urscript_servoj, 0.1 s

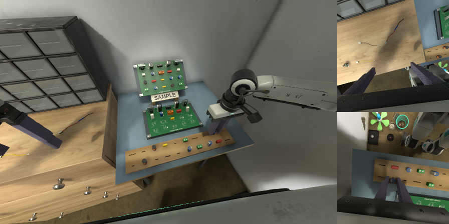R joints 83 61 -91 120 -96 86 -128, 388 -260 885, 0 0 -100, -12 99 0, 28. L joints 88 80 -66 125 -77 109 -133, 330 350 1036, 0 0 -100, 0 -100 0, 128. Torso joints 364. Base. Head -8 49. Camera 147 -11 1330, 65 -9 -75, -14 -99 0
servoj([1.4473, 1.0693, -1.5815, 2.0882, -1.6832, 1.5013, -2.2414]) # right
rq_move(200) # right
servoj([1.5426, 1.3947, -1.1465, 2.1779, -1.3428, 1.8967, -2.3250]) # left
rq_move(0) # left
set_torso([0.364])
set_base([0.000, 0.000, 0.0000])
set_head([-0.1401, 0.8540])

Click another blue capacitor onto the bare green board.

servoj([1.4340, 1.0668, -1.5878, 2.0853, -1.6985, 1.4893, -2.2405]) # right
rq_move(255) # right
set_base([0.000, 0.000, 0.0003])
